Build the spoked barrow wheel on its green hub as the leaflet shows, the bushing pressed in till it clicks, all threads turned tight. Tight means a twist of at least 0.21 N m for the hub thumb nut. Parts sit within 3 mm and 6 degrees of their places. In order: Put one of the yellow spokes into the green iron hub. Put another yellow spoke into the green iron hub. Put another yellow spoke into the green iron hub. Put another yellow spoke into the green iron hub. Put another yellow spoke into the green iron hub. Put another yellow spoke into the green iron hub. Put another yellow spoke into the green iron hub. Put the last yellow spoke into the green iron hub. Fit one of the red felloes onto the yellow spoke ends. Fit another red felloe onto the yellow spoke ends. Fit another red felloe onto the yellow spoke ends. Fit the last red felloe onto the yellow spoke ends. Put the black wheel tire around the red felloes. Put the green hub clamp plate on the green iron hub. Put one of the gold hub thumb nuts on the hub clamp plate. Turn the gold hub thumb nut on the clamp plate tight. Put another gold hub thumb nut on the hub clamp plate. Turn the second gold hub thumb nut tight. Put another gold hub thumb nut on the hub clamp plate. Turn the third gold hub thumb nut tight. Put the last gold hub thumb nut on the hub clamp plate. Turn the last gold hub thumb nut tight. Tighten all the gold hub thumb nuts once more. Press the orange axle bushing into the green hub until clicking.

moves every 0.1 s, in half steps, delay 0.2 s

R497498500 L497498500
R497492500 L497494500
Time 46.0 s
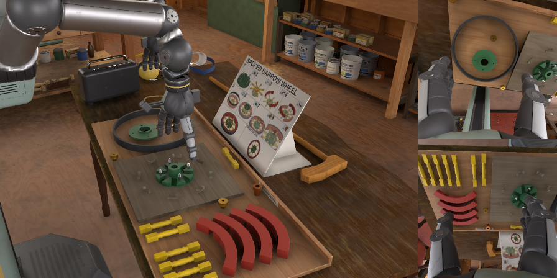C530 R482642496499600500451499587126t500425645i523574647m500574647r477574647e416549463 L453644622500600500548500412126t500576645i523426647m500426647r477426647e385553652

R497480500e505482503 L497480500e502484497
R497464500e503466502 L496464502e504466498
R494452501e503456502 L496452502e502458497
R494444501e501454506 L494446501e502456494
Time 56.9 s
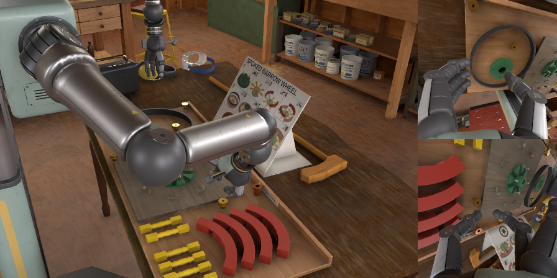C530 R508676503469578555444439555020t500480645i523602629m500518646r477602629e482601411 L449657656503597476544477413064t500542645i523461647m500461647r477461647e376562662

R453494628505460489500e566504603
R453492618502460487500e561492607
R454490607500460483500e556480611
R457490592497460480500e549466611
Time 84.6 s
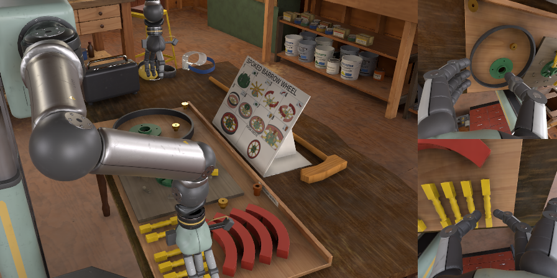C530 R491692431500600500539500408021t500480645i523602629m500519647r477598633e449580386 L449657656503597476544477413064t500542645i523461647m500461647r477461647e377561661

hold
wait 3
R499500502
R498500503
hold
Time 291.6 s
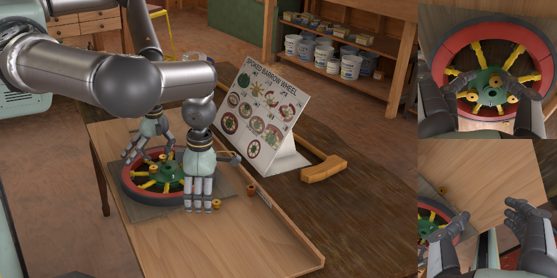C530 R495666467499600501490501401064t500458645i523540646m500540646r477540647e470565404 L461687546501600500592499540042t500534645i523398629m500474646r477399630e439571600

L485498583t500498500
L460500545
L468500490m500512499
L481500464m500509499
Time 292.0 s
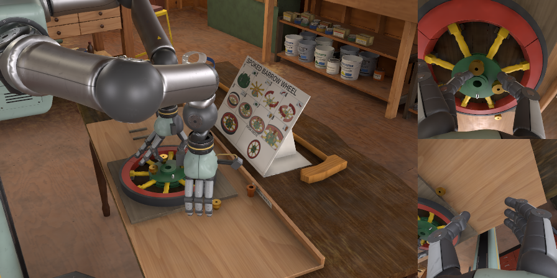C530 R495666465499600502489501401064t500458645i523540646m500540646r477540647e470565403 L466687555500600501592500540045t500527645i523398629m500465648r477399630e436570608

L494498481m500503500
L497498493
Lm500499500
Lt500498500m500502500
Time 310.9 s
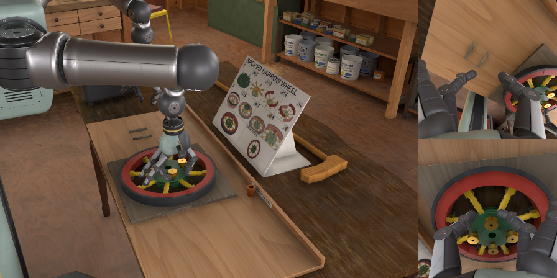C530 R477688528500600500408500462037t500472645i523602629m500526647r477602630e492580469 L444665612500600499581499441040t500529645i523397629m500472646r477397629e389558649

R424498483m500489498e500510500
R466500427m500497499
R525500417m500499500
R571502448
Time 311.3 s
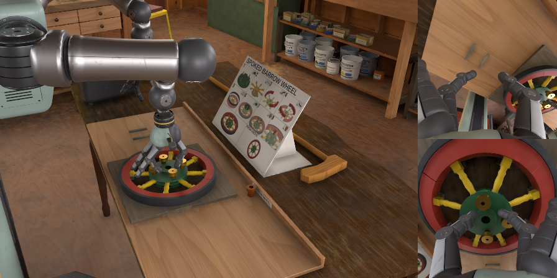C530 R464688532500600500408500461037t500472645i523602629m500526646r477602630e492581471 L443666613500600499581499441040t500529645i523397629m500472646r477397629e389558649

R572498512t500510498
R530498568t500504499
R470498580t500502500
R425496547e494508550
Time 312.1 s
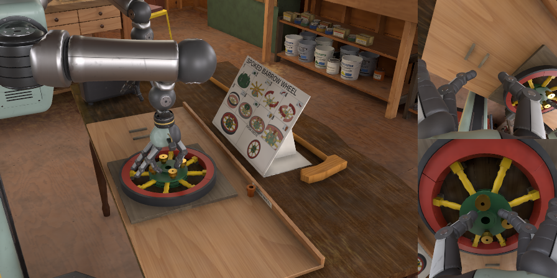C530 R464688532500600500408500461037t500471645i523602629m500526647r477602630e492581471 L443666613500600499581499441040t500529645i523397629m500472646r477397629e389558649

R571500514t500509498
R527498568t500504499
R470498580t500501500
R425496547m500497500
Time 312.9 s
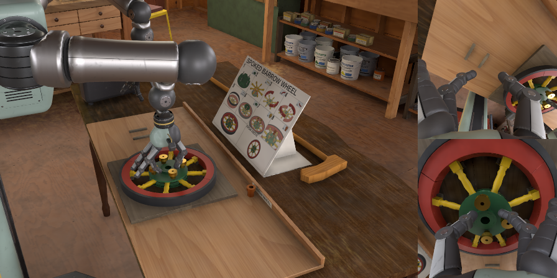C530 R464688532500600500408500461037t500472645i523602629m500526647r477602630e492581471 L443666613500600499581499441040t500529645i523397629m500472646r477397629e389558649

R523500523t500511498
R513498534
Rt500502499
R499498502
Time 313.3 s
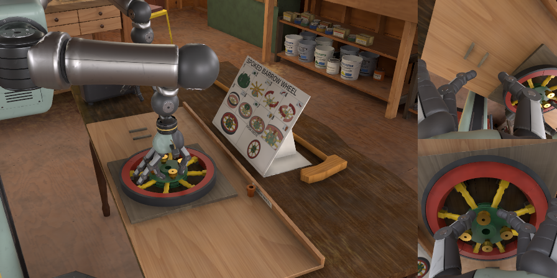C530 R470688529500600500408500462036t500472645i523602629m500526647r477602630e492581469 L444665612500600499581499441040t500529645i523397629m500472646r477397629e389558649

Rt500499500
R500498497
R502498501
R502498504
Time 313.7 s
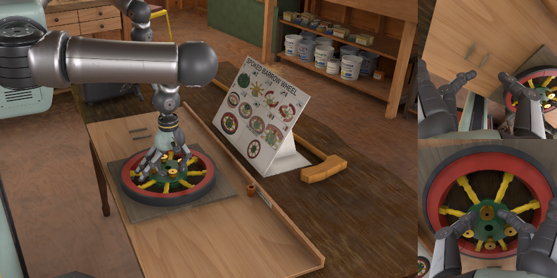C530 R470688530500600500408500462035t500473644i523602629m500526647r477602630e492581470 L443666613500600499581499441040t500529645i523397629m500472646r477397629e389558649

hold
hold
hold
R497498498500458500500
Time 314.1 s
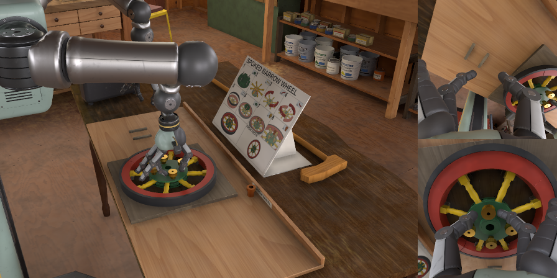C530 R471688531500600500408500462035t500473645i523602629m500526647r477602630e492581470 L444666613500600499581499441040t500529645i523397629m500472646r477397629e389558649

R498498499499414502500
R500498497497400500500e500474514
R500500497497400500500
R498498499497398500500
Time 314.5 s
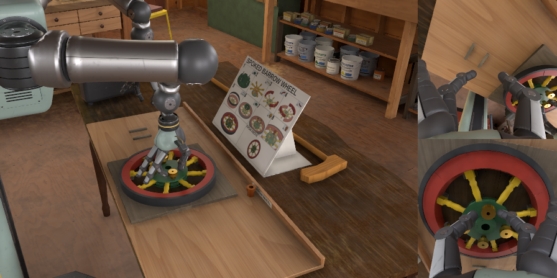C530 R471688531500600500430500428035t500473645i523602629m500526647r477602630e492577472 L444666612500600499581499441040t500529645i523397629m500472646r477397629e389558649

R498498499497398500500
R500498497498400499500e498476513
R498500496497400500500
R500498497497398500500
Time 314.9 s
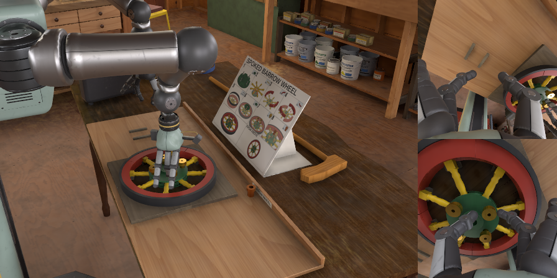C530 R471688531500600500509500400035t500473645i523602629m500526647r477602630e491572475 L443666613500600499581499441040t500529645i523397629m500472646r477397629e389558649

R500500497499398502500
R498498499499398502500e500496500
R498498499497400500500
R498500496497400500500
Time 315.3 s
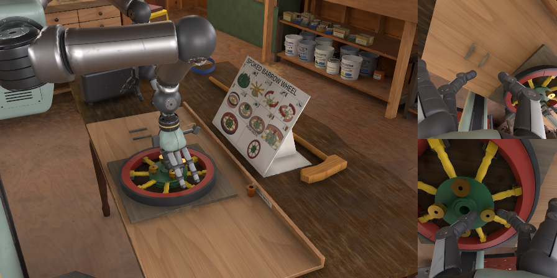C530 R471688531500600500569500428035t500473645i523602629m500526647r477602630e491569476 L443666613500600499581499441040t500529645i523397629m500472646r477397629e389558649

R500498497497404500500
R500498497498424499500
R498498499500450500500
R500500497499474502500
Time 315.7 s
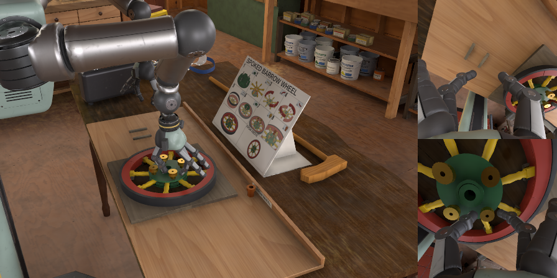C530 R471688531500600500600500492035t500473645i523602629m500526647r477602630e490565479 L444666613500600499581499441040t500529645i523397629m500472646r477397629e389558649

R500498497
hold
hold
R498498499501502498500t500501500m500498500
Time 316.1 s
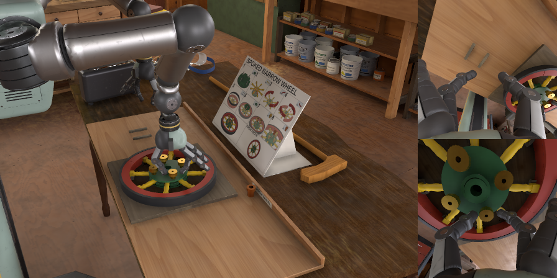C530 R471688531500600500600500509035t500473645i523602629m500526647r477602630e490564480 L444666613500600499581499441040t500529645i523397629m500472646r477397629e389558649

R498500499501504498500t500504500m500495500
R500500497500506500500
R500498497500510500500t500504500m500495500
R498498499500518500500t500504500m500495500
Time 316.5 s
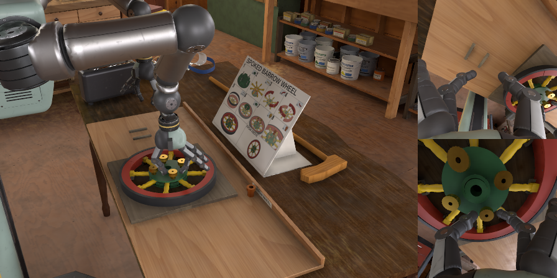C530 R471688531500600500600500507030t500475644i523602629m500522647r477602630e490565479 L443666613500600499581499441040t500529645i523397629m500472646r477397629e389558649

R498500499502530501500t500504500m500495500
R500500497503548500500t500499500m500495500
R500498497501564498500t500502500m500496499
R498498499503584500500t500509497i500497503m500487495r500498502e502516494
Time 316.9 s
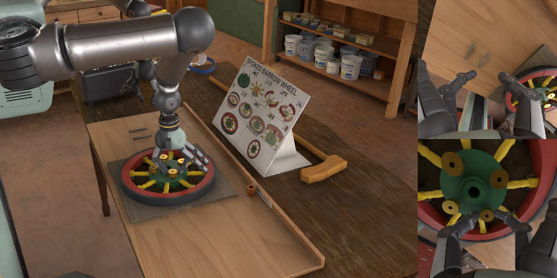C530 R471688531500600500599500489024t500477645i523602629m500518647r477602630e491567478 L443666613500600499581499441040t500529645i523397629m500472646r477397629e389558649

R498500499503598500500t500516495i500495505m500478490r500495505
R497500498503606500500t500517493i500494505m500475488r500494505
R495498497503608500500t500516494i500494505m500474488r500493505
R494498498503608500500i500494505r500494505
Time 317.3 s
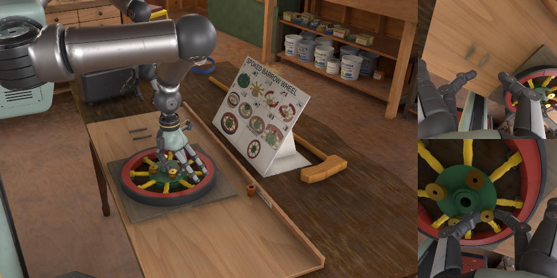C530 R471688531500600500572500430020t500480644i523600632m500517646r477599632e491571475 L444666613500600499581499441040t500529645i523397629m500472646r477397629e389558649

R493498500503608500500t500514495i500493505r500493505
R492498501504608501500r500493504
R492498504504610501500i500495504r500495503e501524488
R492496504504608501500i500494503e499522494
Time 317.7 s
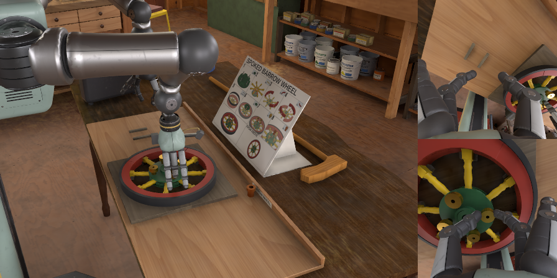C530 R472688530500600500497500400019t500481644i523592638m500518646r477592638e492577471 L444666612500600499581499441040t500529645i523397629m500472646r477397629e389558649

R493496507504608498500e500522493
R494498508504608498500e499524494
R496498509506602499500i500495503e498522496
R496496509506576499500i500494503
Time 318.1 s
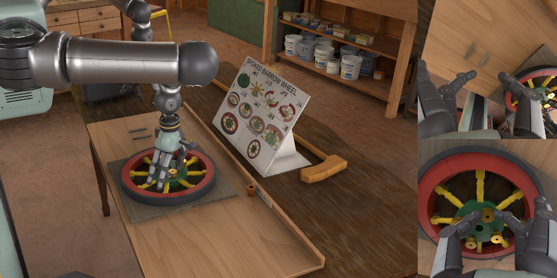C530 R471688529500600499425500434020t500480644i523585642m500517646r477584643e492582469 L444665612500600499581499441040t500529645i523397629m500472646r477397629e389558649

R497496510503544500500
R499496512503520500500
hold
hold
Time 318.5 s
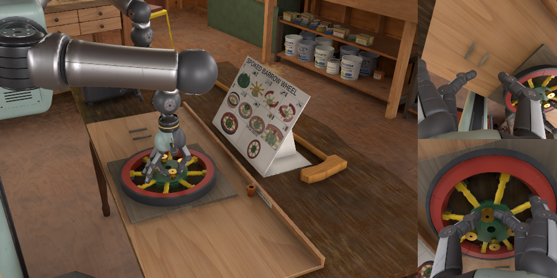C530 R471688529500600499403500477020t500480644i523580644m500517646r477584643e492584468 L444665612500600499581499441040t500529645i523397629m500472646r477397629e389558649

R497498500500500500500
hold
R499498502
hold
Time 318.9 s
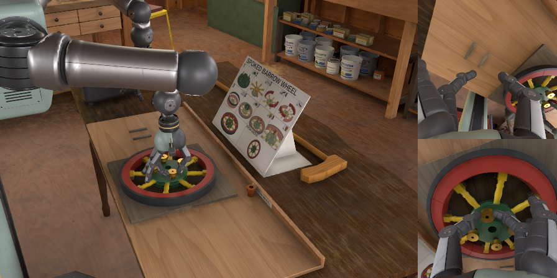C530 R471688529499600499402499478019t500480644i523579645m500517646r477584643e492584468 L444666612500600499581499441040t500529645i523397629m500472646r477397629e389558649

R498498499500500500500
hold
hold
hold
Ri500499500m500476489r500505497
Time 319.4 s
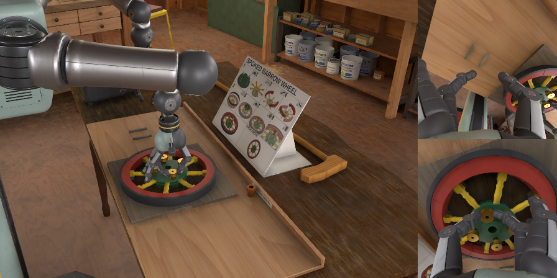C530 R471688529499600498402499479019t500480644i523579645m500517646r477584643e492584468 L444666613500600499581499441040t500529645i523397629m500472646r477397629e389558649

R498498506503498500500t500507498m500488496r500502499
R499496512504496498500t500499500i500501500m500499500r500499500
R499496512504494498500i500501500m500501500r500498501
R499498512501492498500t500499500
R500498507500486500500m500499499r500498502
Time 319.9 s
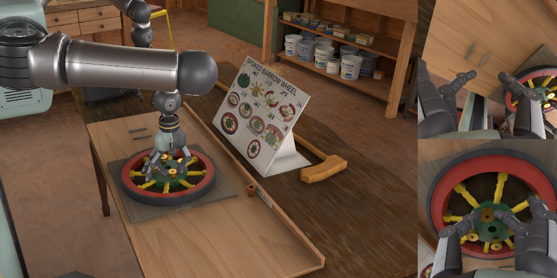C530 R471688529500600500403500477022t500479645i523579645m500519647r477584643e492584468 L444665612500600499581499441040t500529645i523397629m500472646r477397629e389558649

R499498502500474500500t500499500i500503499m500500499r500500501
R500498500500444500500t500495500i500506497m500504499r500506497
R498498499498414499500t500494500i500513492m500505499r500509494
R500498497497400500500i500513492m500505499r500511493e501476513
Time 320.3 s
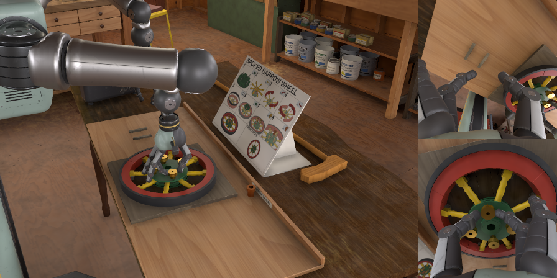C530 R471688531500600500408500460026t500478645i523581644m500522647r477583644e492583469 L443666613500600499581499441040t500529645i523397629m500472646r477397629e389558649

R498500496497398500500i500513491m500503500r500511492
R500500497497398500500t500499500i500511491m500501500r500509493
R498500496497398500500i500508493m500500501r500508493
R500498497497398500500i500506495r500507494e501472513
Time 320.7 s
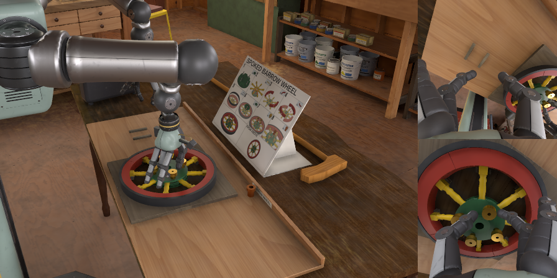C530 R471688531500600500460500409036t500473645i523595635m500527646r477595636e492578471 L443666613500600499581499441040t500529645i523397629m500472646r477397629e389558649

R500498497497396500500r500507494
R500498497497396500500m500499500r500504496
R500498497497396500500
R498498499499396502500r500501499
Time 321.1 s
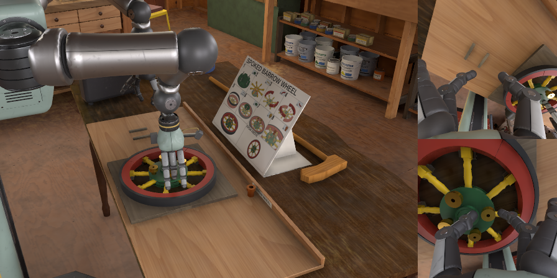C530 R471688531500600500535500406037t500473645i523602629m500527647r477601630e492573474 L444666613500600499581499441040t500529645i523397629m500472646r477397629e389558649

R500498497499396502500e496472517
R498500496497398500500
R498498499498404499500
R498498499497424500500
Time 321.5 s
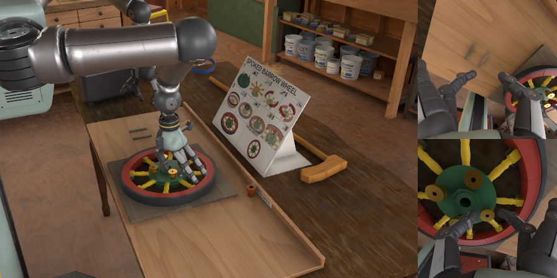C530 R471688531500600500591500459036t500473645i523602629m500526647r477603629e491567478 L444665613500600499581499441040t500529645i523397629m500472646r477397629e389558649

R500498497499450502500
R500500497500474500500
hold
hold
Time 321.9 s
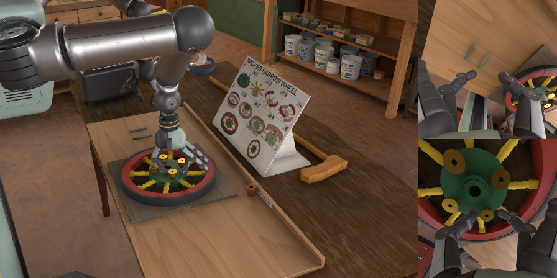C530 R471688531500600500600500508036t500473645i523602629m500526647r477603629e490565479 L443666613500600499581499441040t500529645i523397629m500472646r477397629e389558649

hold
R497498498t500503500m500496500
R495498497500502500500t500505500m500495500
R498500496500506500500m500495500
R500500497500510500500t500505500m500495500
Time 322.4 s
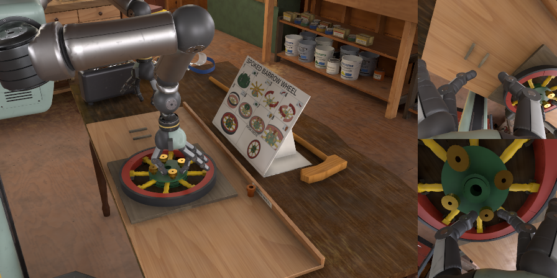C530 R470688531500600500600500509034t500473645i523602629m500525647r477603629e490565480 L443666613500600499581499441040t500529645i523397629m500472646r477397629e389558649

R498498499500520500500t500505500m500495500
R498498499502530501500t500499500m500495500
R500500497503546500500t500503499i500499501m500494498r500499501
R498500496501564498500t500509497i500495504m500484494r500496504
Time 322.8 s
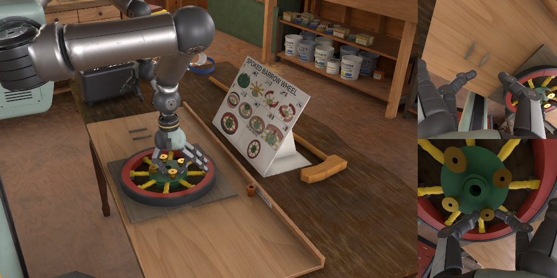C530 R470688531500600500600500497025t500478645i523602629m500521647r477603629e490566479 L444666613500600499581499441040t500529645i523397629m500472646r477397629e389558649

R497498498503584500500t500516494i500494505m500477489r500494505
R497498498503600500500t500516494i500494505m500476489r500493506
R496498499503608500500t500517494i500494505m500475489r500492506e503522490
R496498499503608500500t500516494i500494505r500494504
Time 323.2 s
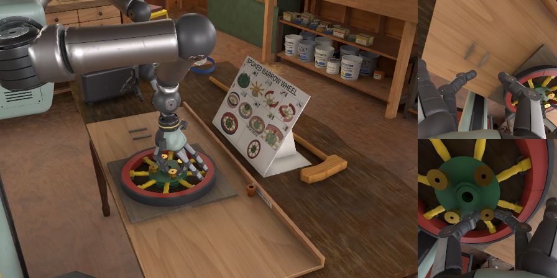C530 R471688531500600500584500446020t500480644i523598633m500518646r477598633e491571475 L444666613500600499581499441040t500529645i523397629m500472646r477397629e389558649

R497498500503608500500i500493505r500495503
R497498500503606500500i500493504r500494504
R497496500503608500500i500493504r500493504
R496496502503610500500i500493504
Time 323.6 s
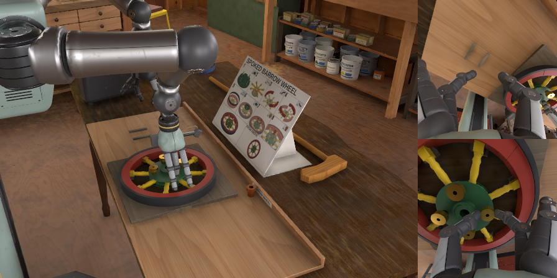C530 R471688530500600500518500402020t500480644i523591638m500518646r477590639e492576472 L444666613500600499581499441040t500529645i523397629m500472646r477397629e389558649

R496498502504608498500i500493504e500518493
R496496502504608498500i500493503r500496502
R496496502503608500500
R498496503503602500500i500496502r500496502
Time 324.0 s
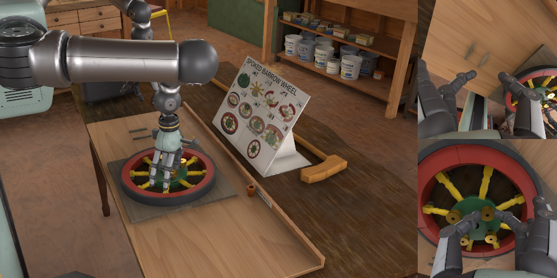C530 R471688530500600500440500420020t500480644i523583643m500518646r477584643e492581470 L444666612500600499581499441040t500529645i523397629m500472646r477397629e389558649

R498496503504578498500
R498496503503546500500
R498496503503520500500
hold
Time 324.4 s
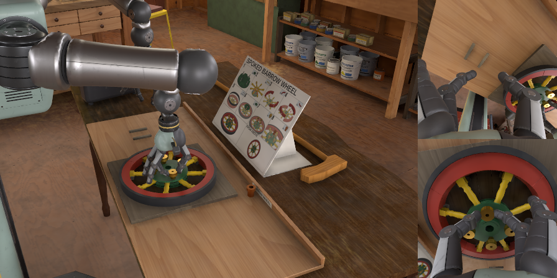C530 R471688530500600500404500473020t500480644i523578645m500518646r477580644e492585468 L444666612500600499581499441040t500529645i523397629m500472646r477397629e389558649

Rr500498500
hold
hold
hold
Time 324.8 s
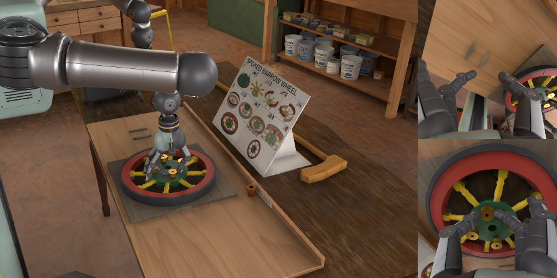C530 R471688530500600500402500478020t500480644i523578645m500518646r477578645e492585468 L444666612500600499581499441040t500529645i523397629m500472646r477397629e389558649

hold
R498498499500500500500
hold
hold
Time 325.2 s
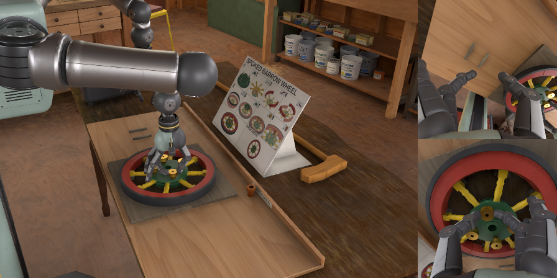C530 R471688530500600500402500478020t500480644i523578645m500518646r477578645e492585468 L444666612500600499581499441040t500529645i523397629m500472646r477397629e389558649

hold
R498498499500500500500
hold
hold
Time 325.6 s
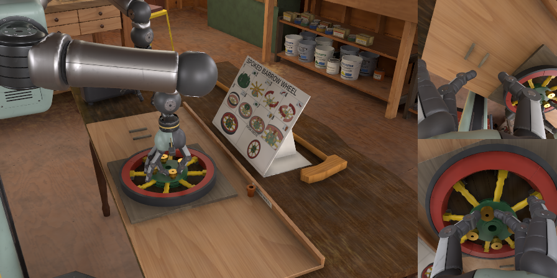C530 R471688530499600500402499479020t500480644i523578645m500518646r477578645e492585468 L444666613500600499581499441040t500529645i523397629m500472646r477397629e389558649

hold
R497498500501498498500t500514495m500479491
R497496505501496498500t500506498m500491497
R497496505501494498500t500499500m500500501
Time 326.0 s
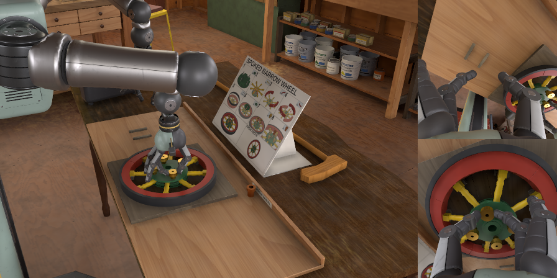C530 R471688530499600500402499478020t500480644i523578645m500518646r477578645e492585468 L444666613500600499581499441040t500529645i523397629m500472646r477397629e389558649

R498496503501492498500m500501500
R498498503500486500500
R497498500500476500500t500500499m500500499
R498498499500444500500t500498500i500503499m500502500r500503499
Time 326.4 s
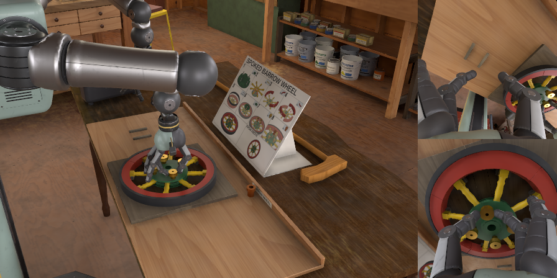C530 R471688531500600500404500473024t500478645i523578645m500520647r477578645e492585468 L444666612500600499581499441040t500529645i523397629m500472646r477397629e389558649

R498500496497414500500t500494500i500508496m500506500r500508496
R498498496497400500500t500493500i500514492m500507500r500513493
R500498497497396500500t500496500i500514492r500514492e501476513
R500498497497398500500i500513491m500502500r500512492
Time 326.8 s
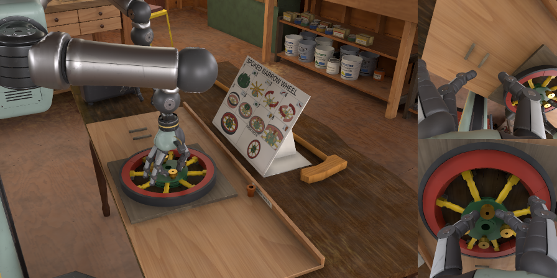C530 R470688531500600500427500431030t500475645i523582643m500523647r477582643e492582470 L443666613500600499581499441040t500529645i523397629m500472646r477397629e389558649

R500498497497398500500i500511492r500510493
R498500499499398502500i500508493r500508494e499474512
R500500497499396502500i500506495r500507495
R500498497497396500500
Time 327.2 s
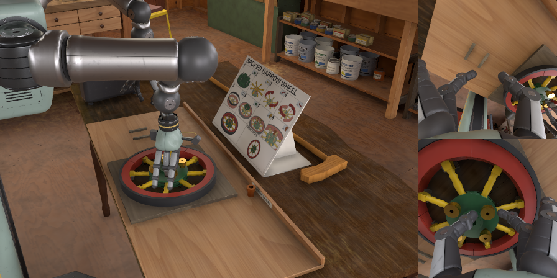C530 R470688531500600500496500400037t500472645i523598633m500526647r477596634e492577472 L444666613500600499581499441040t500529645i523397629m500472646r477397629e389558649

R500496497498398499500i500504496
R500498497497398500500i500503497r500501499
R498500499497398500500i500503497e497472518
R498500499499398502500i500502498
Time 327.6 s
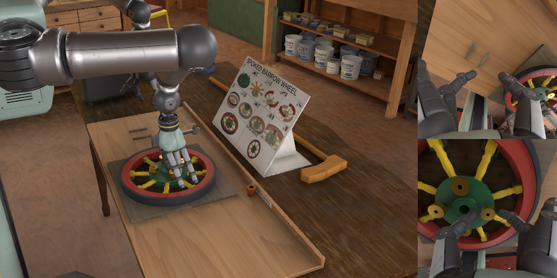C530 R470688531500600500568500427037t500472645i523600631m500526647r477602630e491571475 L444666613500600499581499441040t500529645i523397629m500472646r477397629e389558649

R500498497499400502500
R498500496497424500500
R500498497498448499500
R498498499500474500500
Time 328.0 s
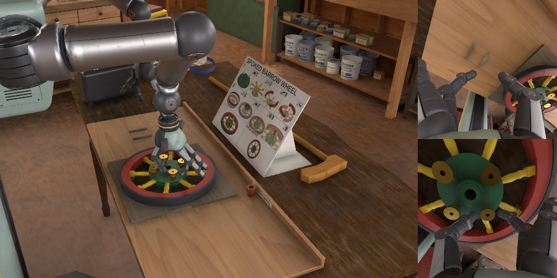C530 R470688531500600500600500492037t500472645i523599632m500526647r477603629e490566479 L443666613500600499581499441040t500529645i523397629m500472646r477397629e389558649

hold
hold
R500498497500500500500
hold
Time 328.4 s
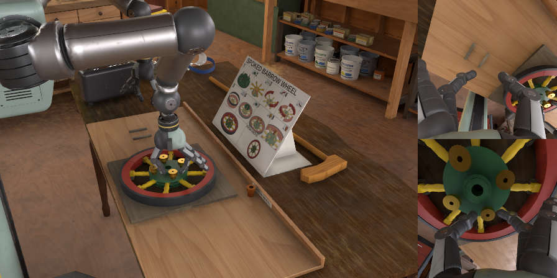C530 R470688531500600500600500509037t500472645i523599632m500526647r477603629e490566479 L444666613500600499581499441040t500529645i523397629m500472646r477397629e389558649

Rt500501500m500498500
R500500497500502500500t500505500m500495500
hold
R500500497500506500500m500495500
R500500497500510500500t500504500m500495500
R500498497503518500500t500504500m500495500
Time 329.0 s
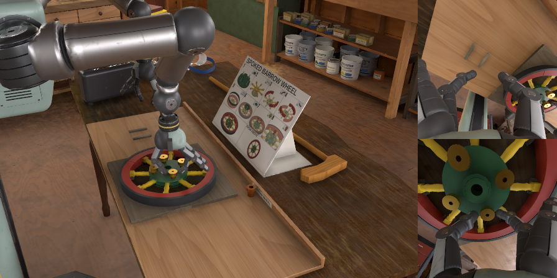C530 R470688531500600500600500508029t500476645i523599632m500522647r477603629e490566479 L444666613500600499581499441040t500529645i523397629m500472646r477397629e389558649

R498498499503530500500t500504500m500495500
R498498499501548498500t500502499m500495498r500499501
R498498499501564498500t500508497i500501499m500485494r500495504
R498498499503584500500t500514494i500497502m500476489r500494505
